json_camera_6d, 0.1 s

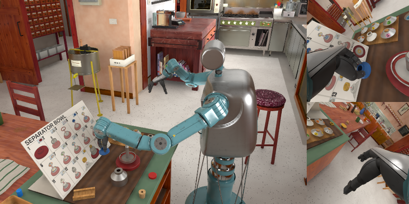R 31 -72 1724, 1 90 44, -96 -11 26, 96, tips 15 -12 123, 21 106 124, 4 106 125. L -264 244 1320, 1 90 43, 43 39 -82, 23, tips 15 -28 124, 21 -65 125, 4 -66 125. Base. Camera 1697, -1 -90 -44
{"right": {"position": [0.031, -0.072, 1.724], "rotation": [-0.286, 0.421, -0.861, -0.958, -0.113, 0.263], "gripper": 0.096, "thumb": [0.015, -0.012, 0.123], "index": [0.021, 0.106, 0.124], "middle": [0.004, 0.106, 0.125]}, "left": {"position": [-0.264, 0.244, 1.320], "rotation": [0.903, -0.196, 0.384, 0.430, 0.388, -0.815], "gripper": 0.023, "thumb": [0.015, -0.028, 0.124], "index": [0.021, -0.065, 0.125], "middle": [0.004, -0.066, 0.125]}, "base": [0.000, 0.000, 0.000]}

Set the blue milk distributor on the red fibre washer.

{"right": {"position": [0.032, -0.072, 1.724], "rotation": [-0.286, 0.421, -0.861, -0.958, -0.113, 0.263], "gripper": 0.096, "thumb": [0.015, -0.012, 0.123], "index": [0.021, 0.106, 0.124], "middle": [0.004, 0.106, 0.125]}, "left": {"position": [-0.242, 0.202, 1.296], "rotation": [0.954, -0.140, 0.266, 0.301, 0.412, -0.860], "gripper": 0.008, "thumb": [0.016, -0.039, 0.121], "index": [0.021, -0.057, 0.124], "middle": [0.004, -0.062, 0.124]}, "base": [0.000, 0.000, 0.000]}
